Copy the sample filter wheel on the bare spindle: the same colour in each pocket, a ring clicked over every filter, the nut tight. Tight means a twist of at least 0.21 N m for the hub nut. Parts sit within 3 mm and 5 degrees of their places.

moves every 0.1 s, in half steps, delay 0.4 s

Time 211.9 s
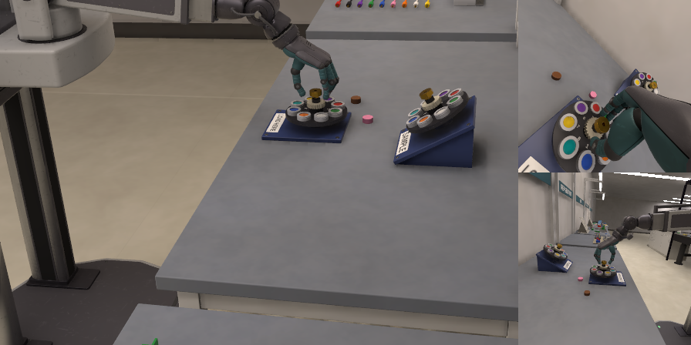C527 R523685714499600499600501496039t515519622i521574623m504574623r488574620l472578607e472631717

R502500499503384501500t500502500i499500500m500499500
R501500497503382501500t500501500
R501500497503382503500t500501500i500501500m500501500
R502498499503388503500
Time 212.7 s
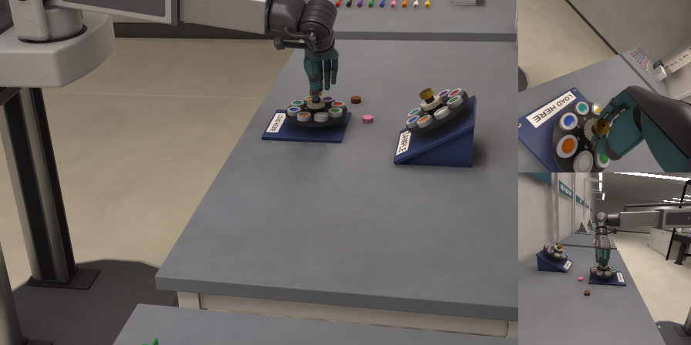C527 R524684714501600499495501600036t515522622i520572623m504572623r488573620l472575607e505632694

hold
hold
hold
R499500498
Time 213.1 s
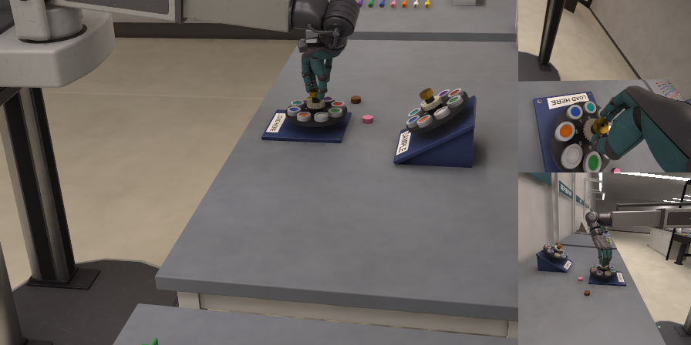C527 R524684714500600500463500593035t516522622i521572623m504573622r488573620l472575607e514633696

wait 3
Rt499503500i500499500m500498500r500496500l500493500
Rt499504500i500497500m500496500r500494500l500491500
Rt500504500r500494500l500491500
R502500499t500504500i500497500m500496500r500494500l500494500
Rt500499500i500497500m500496500r500494500l500496500
Ri500497500m500496500r500494500l500497500
Ri500497500m500496500r500494500l500497500
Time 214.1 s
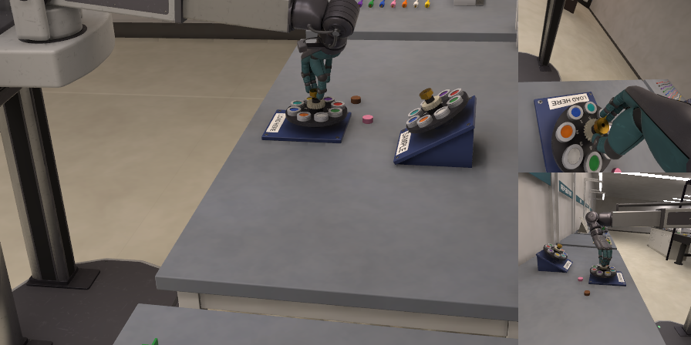C527 R524684714500600500463500593032t515525622i521571623m504571622r488569620l472569607e514633696

Ri500496500m500496500r500494500
Ri500501500m500496500r500494500l501498500
Rt500502500i500499500m500501500r500500499l501501500
Rt501507498i500497499m500500499r500504499
